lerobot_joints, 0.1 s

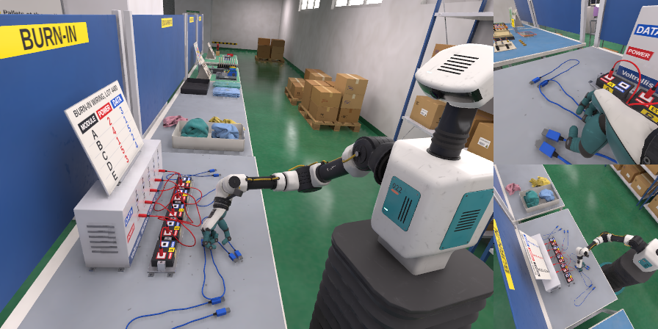R joints 4 48 92 90 -68 -13, 421 -340 885, -19 54 -82, 94 33 0, 13, tips 17 27 107, 17 67 108, 7 43 74, -10 41 66, -21 39 59. Torso joints 401. Base. Camera 635 440 1619, -31 -84 -44, -95 31 8
{"j1.pos": 3.7, "j2.pos": 48.3, "j3.pos": 92.2, "j4.pos": 90.1, "j5.pos": -67.6, "j6.pos": -12.8, "grip.pos": 14, "thumb_x.pos": 17.1, "thumb_y.pos": 26.9, "thumb_z.pos": 106.8, "index_x.pos": 17.2, "index_y.pos": 67.0, "index_z.pos": 107.8, "middle_x.pos": 6.6, "middle_y.pos": 43.1, "middle_z.pos": 73.9, "ring_x.pos": -10.1, "ring_y.pos": 40.5, "ring_z.pos": 66.3, "little_x.pos": -21.2, "little_y.pos": 39.2, "little_z.pos": 59.4, "t1.pos": 401.5, "forward.pos": 0.0, "left.pos": 0.0, "turn_left.pos": 0.0}

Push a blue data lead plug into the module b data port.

{"j1.pos": -0.4, "j2.pos": 53.0, "j3.pos": 95.3, "j4.pos": 94.5, "j5.pos": -64.2, "j6.pos": -12.3, "grip.pos": 14, "thumb_x.pos": 16.4, "thumb_y.pos": 26.8, "thumb_z.pos": 106.7, "index_x.pos": 17.2, "index_y.pos": 67.4, "index_z.pos": 107.8, "middle_x.pos": 6.6, "middle_y.pos": 43.1, "middle_z.pos": 74.1, "ring_x.pos": -10.1, "ring_y.pos": 40.5, "ring_z.pos": 65.7, "little_x.pos": -20.8, "little_y.pos": 39.3, "little_z.pos": 59.5, "t1.pos": 401.5, "forward.pos": 0.0, "left.pos": 0.2, "turn_left.pos": 0.0}
